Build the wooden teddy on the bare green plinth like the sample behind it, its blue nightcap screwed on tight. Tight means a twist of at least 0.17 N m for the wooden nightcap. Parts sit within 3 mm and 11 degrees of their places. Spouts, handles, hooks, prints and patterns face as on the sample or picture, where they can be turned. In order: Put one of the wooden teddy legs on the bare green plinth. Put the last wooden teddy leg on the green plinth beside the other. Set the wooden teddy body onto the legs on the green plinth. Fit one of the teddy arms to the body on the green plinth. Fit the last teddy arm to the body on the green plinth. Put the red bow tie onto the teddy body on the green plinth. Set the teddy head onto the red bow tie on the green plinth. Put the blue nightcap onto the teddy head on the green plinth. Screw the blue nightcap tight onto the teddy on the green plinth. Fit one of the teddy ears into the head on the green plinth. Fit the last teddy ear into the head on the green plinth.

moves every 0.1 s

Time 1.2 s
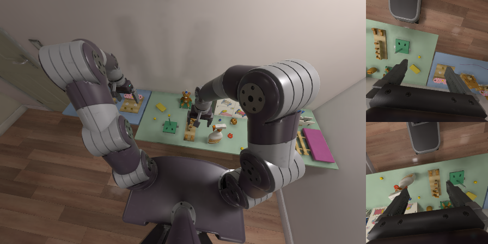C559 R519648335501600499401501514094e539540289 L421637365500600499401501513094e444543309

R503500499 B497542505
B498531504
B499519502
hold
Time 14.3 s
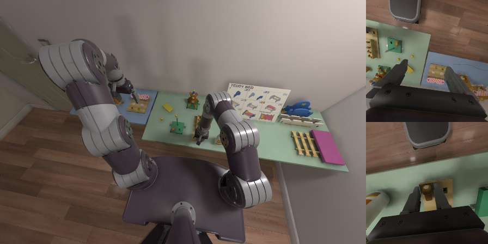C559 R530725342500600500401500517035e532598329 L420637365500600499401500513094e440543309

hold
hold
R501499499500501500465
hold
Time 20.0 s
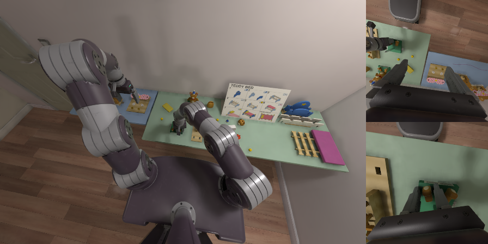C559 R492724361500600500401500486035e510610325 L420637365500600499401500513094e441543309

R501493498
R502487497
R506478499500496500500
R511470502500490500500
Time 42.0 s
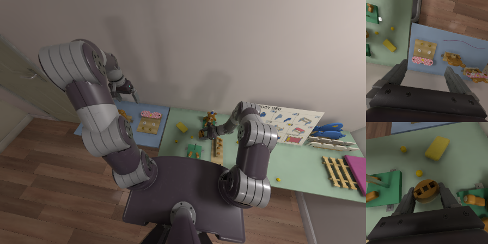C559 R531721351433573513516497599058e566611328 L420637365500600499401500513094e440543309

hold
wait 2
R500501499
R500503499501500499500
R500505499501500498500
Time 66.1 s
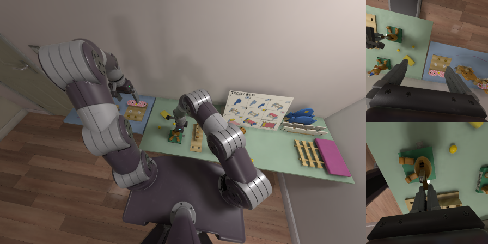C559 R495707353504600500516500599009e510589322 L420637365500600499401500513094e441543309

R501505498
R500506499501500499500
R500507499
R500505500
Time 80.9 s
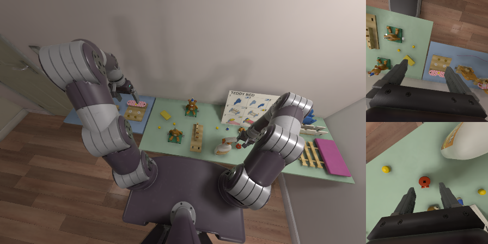C559 R602714330499600499412500547060e590587316 L420637365500600499401500513094e440543309

R510524497501508499500
R505513498501505499500
R501506499
hold
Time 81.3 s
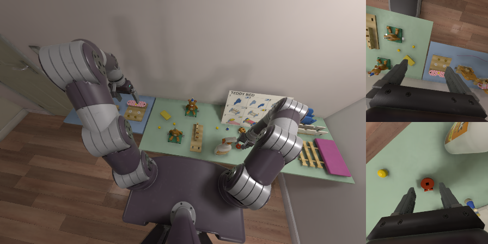C559 R604720330500600500415500553060e593594317 L420637365500600499401500513094e440543309

R500500499
hold
hold
R499504499
R499510499500499500500
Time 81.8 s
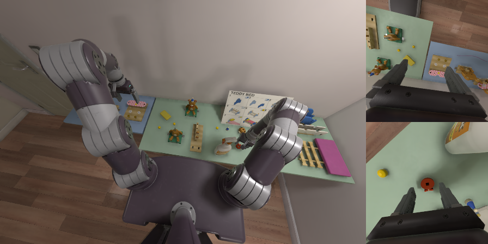C559 R604720330500600500415500553060e593595317 L420637365500600499401500513094e440543309

R499516499
R500518499
R500514499
R500508500
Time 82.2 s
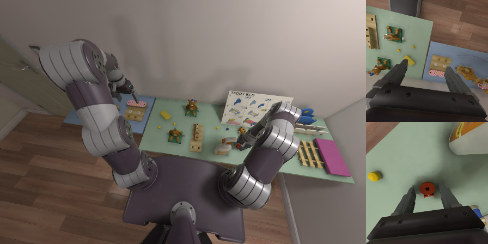C559 R604727329500600499414500552060e594602317 L420637365500600499401500513094e440543309

R499503500
R499501499501500500460
R499500499500500500460
R500500499500500500460
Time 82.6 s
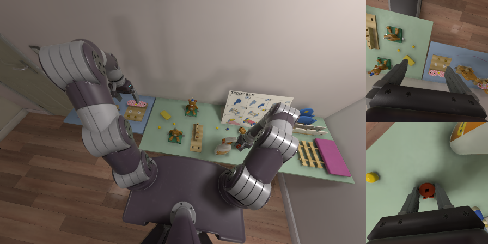C559 R604728330500600500414500552039e594603318 L420637365500600499401500513094e440543309

R500500499500500500490
R500499499500500500490
R499495499500499500490
R498490500500498500500
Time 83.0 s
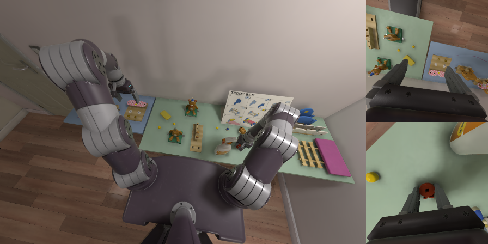C559 R603728330500600500414500551039e594602318 L420637365500600499401500513094e440543309

R494482503500492500500
R488474507500484500500
R479470511500475500500
R473469515500468501500
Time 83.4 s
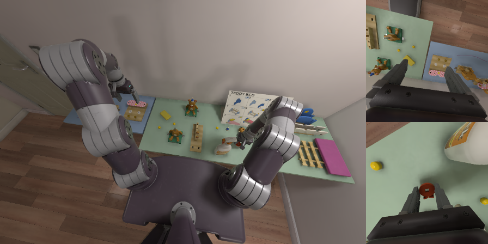C559 R599719332501600500405500532039e589593319 L420637365500600499401500513094e440543309

R470468517500463501500
R470468518500462500500
R469468517500462500500
R469468517499462500500
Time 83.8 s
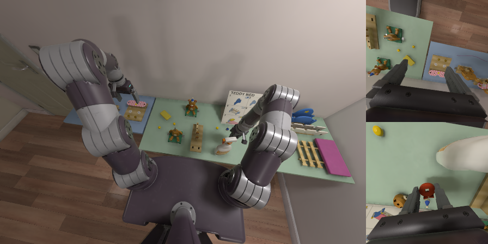C559 R587705340501600501402501479039e577581321 L420637365500600499401500513094e440543309

R469469517499462501500
R469471517500461501500
R465477513500461501500
R461484508500462500500
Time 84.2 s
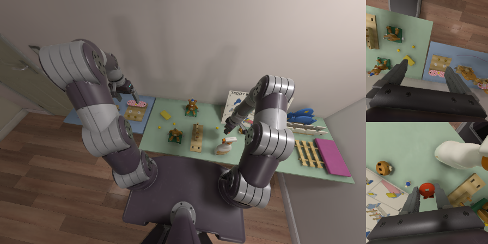C559 R573694347500600500429500430039e565572321 L420637365500600499401500513094e440543309

R457492505500462500500
R454497502500462501500
R453499500500462501500
R452499500500462501500
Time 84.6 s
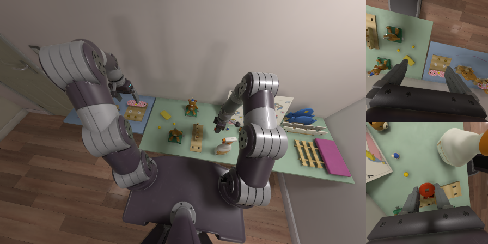C559 R555692348500600500476500403039e552570322 L420637365500600499401500513094e440543309

R453500500500462501500
R453500500500462501500
R453500500500462501500
R453500501500462501500
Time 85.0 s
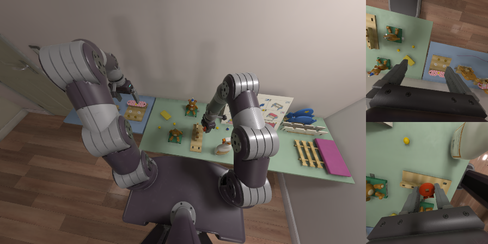C559 R535692349500600499530499405039e538570322 L420637365500600499401500513094e440543309

R453500500500462501500
R453499500501462501500
R453499500500462501500
R454500501500462501500
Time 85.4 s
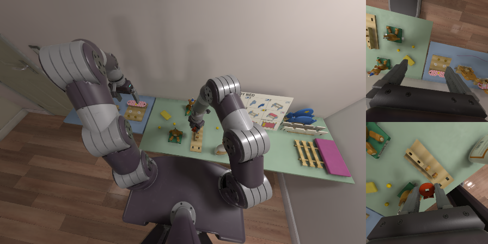C559 R516692349501600500576499435039e525572320 L420637365500600499401500513094e440543309

R455500500500463501500
R458499500501466501500
R468499500500474501500
R479500500500483501500
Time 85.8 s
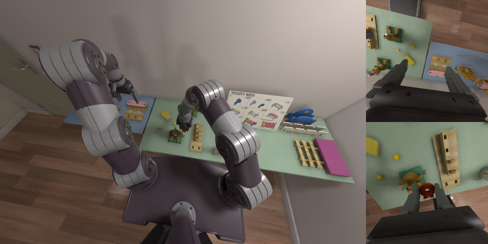C559 R499692350501600500597499477039e516575317 L420637365500600499401500513094e441543309

R491500500500492501500
hold
R501499499
hold
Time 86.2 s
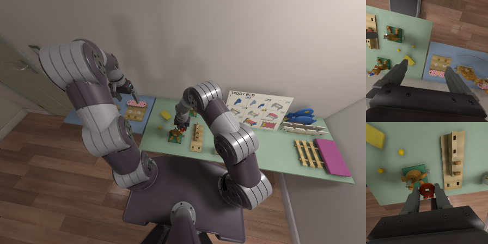C559 R496692350500600500599500484039e514575317 L420637365500600499401500513094e441543309

hold
R500499499
hold
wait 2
R498500500
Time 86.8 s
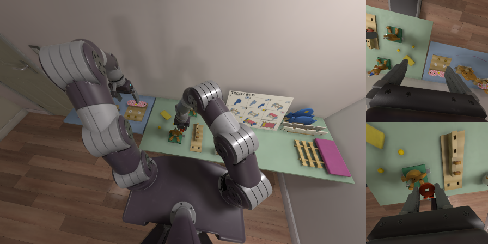C559 R496692350500600500599500484039e514575317 L420637365500600499401500513094e441543309

R493500502
R486500504501500500500
R481500507
R479500508501501500500
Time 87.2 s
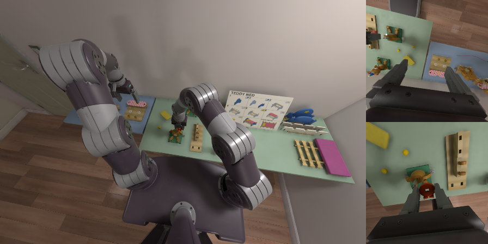C559 R491692352500600500599500484039e511578317 L420637365500600499401500513094e441543309

R479500507501501500500
R484499505
R490499503
R496501501
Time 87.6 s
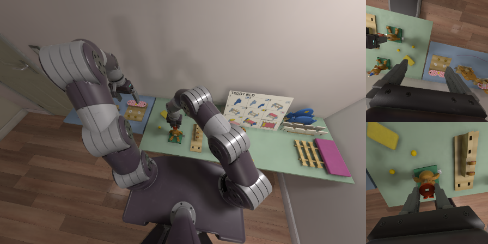C559 R484693355501600501599500483039e508581317 L420637365500600499401500513094e441543309

R499503500
R500505500501500500500
R501508499
R501510499
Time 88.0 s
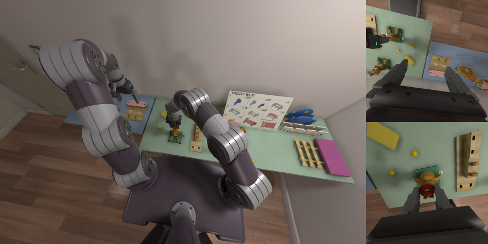C559 R483695355501600501599500483039e507583318 L420637365500600499401500513094e441543309

R501510499
R501508499
R501506499
hold
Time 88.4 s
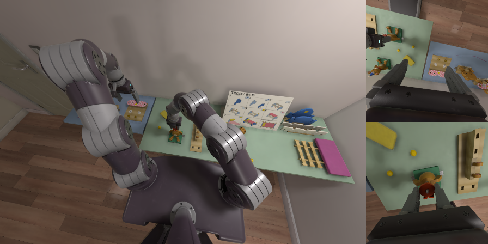C559 R483699355501600501599500483039e506586319 L420637365500600499401500513094e441543309

hold
hold
R501502499
R501507499
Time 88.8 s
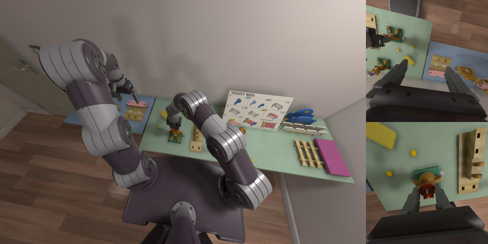C559 R484700355501600502599500483039e506586319 L420637365500600499401500513094e441543309

R501514499
R501518499
R501518499
R501515499
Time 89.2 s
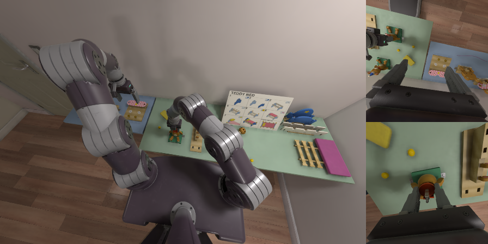C559 R484707355501600501599500483039e505592320 L420637365500600499401500513094e441543309

R501510499
R500505499
hold
R501502499500500500517
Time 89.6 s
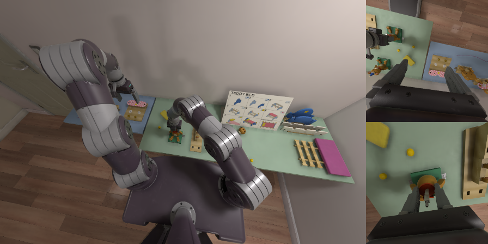C559 R483709355501600502599500483039e505595321 L420637365500600499401500513094e440543310

hold
hold
hold
R501497499
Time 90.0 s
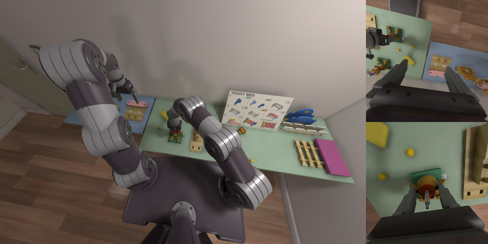C559 R484710355501600501599499483056e505595320 L420637365500600499401500513094e441543309

R501492499
R501484499
R501473499
R503464499500502501500
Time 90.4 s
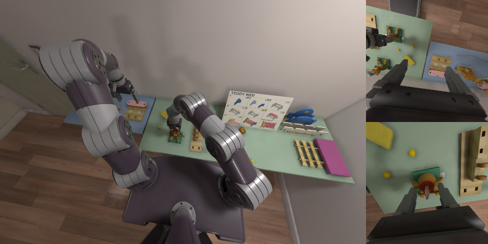C559 R484702355500600502599500483056e506590319 L420637365500600499401500513094e441543309

R511463499500509500500
R520467500499517500525
R530474501499526500500
R539480501499533500500
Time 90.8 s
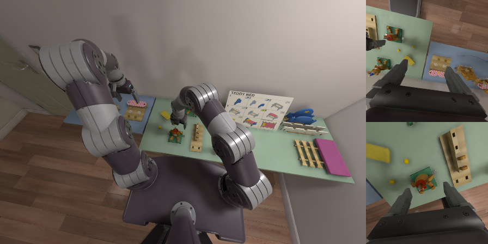C559 R493690355500600501590500456081e512577318 L421637365500600499401500513094e441543309

R544487501499537500500e525481506 Le500502501
R545492501499538500500
R546497501499538500500
R546498501500538500500
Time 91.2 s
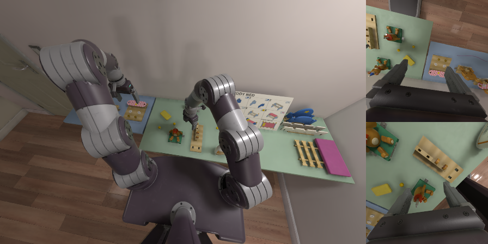C559 R511687356499600500553500415081e523571320 L420637365500600499401500513094e441544309

R547499501500538500500
R547500501500537499500
R547500502499538499500
R547500502499538500500
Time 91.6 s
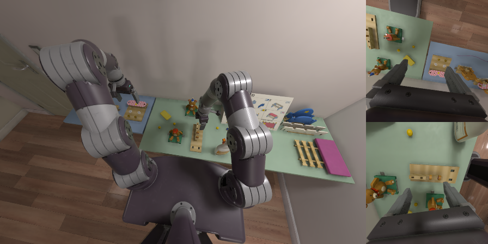C559 R530687357499600500501500400081e535569322 L420637365500600499401500513094e440544309

R547500501500538500500
R547500501500538499500
R547499501500538499500
R547499502500537499500
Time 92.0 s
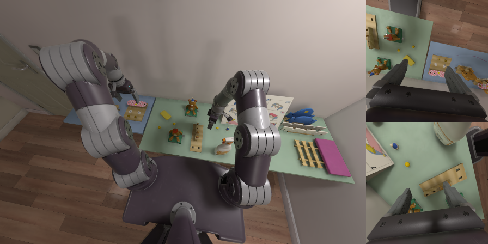C559 R549687358499600500449499414081e547569323 L420637365500600499401500513094e440544309

R546501502500537499500
R546504502500538499500
R544509502500538500500
R544514501500538500500
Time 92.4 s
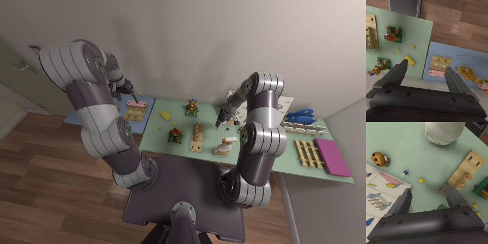C559 R568689359499600499411499454081e559571324 L420637365500600499401500513094e440544309

R542517501500537499500
R542519501500538499500
R541520502501538499500
R541521501501537499500
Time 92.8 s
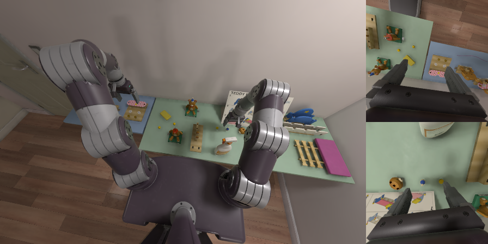C559 R585698360499600500400499507081e571580325 L420637365500600499401500513094e440544309

R541521501500537499500
R541520501500537500500
R541520502501538500500
R541520502501538499500
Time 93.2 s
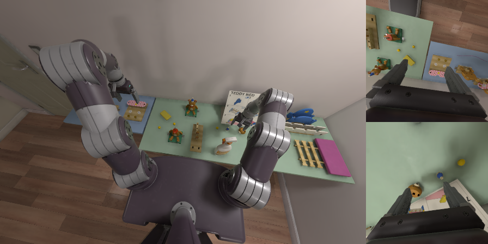C559 R602706360499600500419499558081e582590325 L420637365500600499401500513094e440543309

R539520501500536499500
R536518501500533499500
R527513501501525499500
R518509501501517499500
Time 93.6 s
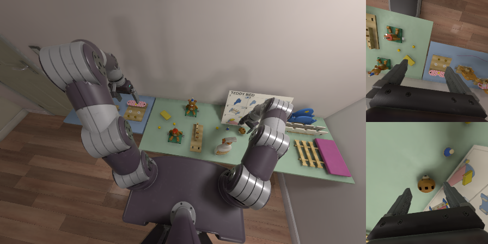C559 R615713361500600500450500587081e589602323 L420637365500600499401500513094e440543309

R509506500
R502504500500502500500
hold
hold
